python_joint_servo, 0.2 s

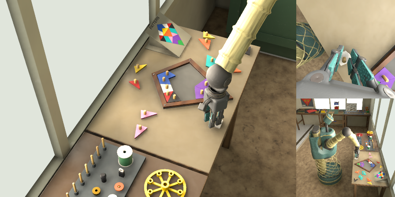R joints 149 31 12 133 -64 -37 15, 535 -260 36, 0 0 -100, 62 -78 0, 24. Torso joints 479. Base. Camera 523 787 1281, 16 -65 -74, -97 -23 -2
arm.servo_j([2.600, 0.536, 0.210, 2.321, -1.118, -0.638, 0.261])
arm.gripper.move(0.024)
torso.move(0.479)
base.move(0.000, 0.000, 0.000)

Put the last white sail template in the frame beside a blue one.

arm.servo_j([2.588, 0.538, 0.210, 2.321, -1.136, -0.632, 0.274])
arm.gripper.move(0.007)
